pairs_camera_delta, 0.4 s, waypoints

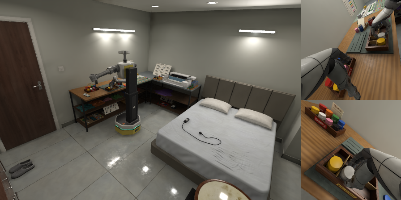R -818 -277 3040, -6 90 43, -83 -29 48, 41, tips 14 22 134, 26 79 136, 7 78 135, -11 47 60. L -1048 -299 2803, -5 90 43, 9 43 -90, 104, tips 9 10 133, 25 -112 135, 6 -113 135, -11 -113 131. Base. Camera 1179, 5 -90 -43

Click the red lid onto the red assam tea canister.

R: position x=+2 y=-10 z=-3 grip=+25 thumb thumb_x=-2 thumb_y=-12 thumb_z=-1 index index_x=+0 index_y=+16 index_z=-1 middle middle_x=+0 middle_y=+16 middle_z=-1 ring ring_x=+0 ring_y=-2 ring_z=+8 | L: position x=+0 y=+0 z=+0 thumb thumb_x=+0 thumb_y=+0 thumb_z=+0 middle middle_x=+0 middle_y=+0 middle_z=+0 | base forward=+0 left=+0 turn_left=+0.0
